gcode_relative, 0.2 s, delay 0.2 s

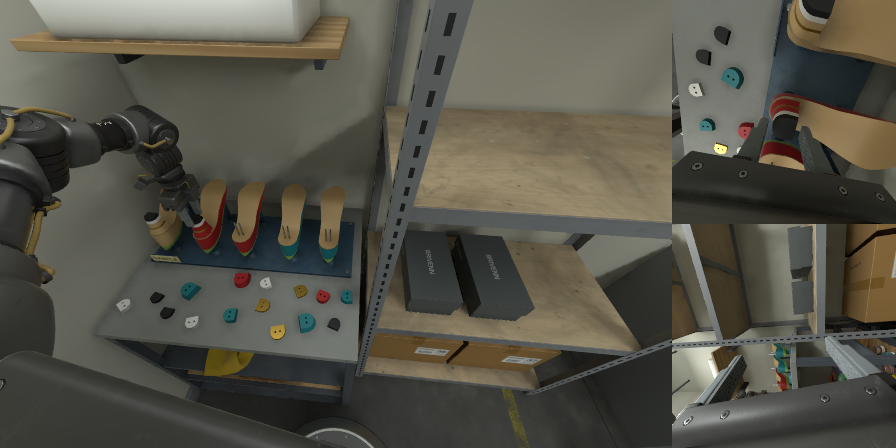R 75 -215 -25, 99 9 10, 11 -11 -99, 110. L 561 566 196, -1 0 -100, 99 14 0, 43. Base. Camera 128 19 748, 67 16 -73, 23 -97 0

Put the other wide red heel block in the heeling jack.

T2 G91 G1 X0.1 Y0.1 Z8.0
